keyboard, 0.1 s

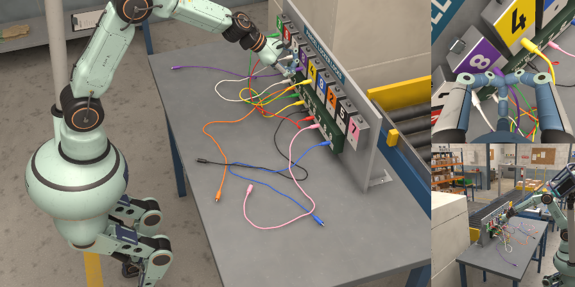R 199 1052 1413, 74 67 -2, -60 65 -46, 1, tips 0 -5 129, 9 5 133, -9 5 133. Base. Camera 2088, -4 70 72, 100 6 0

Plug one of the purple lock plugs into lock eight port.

> a1 r2 z12 thumb 0 -2 1 index 3 2 1 middle -4 2 2
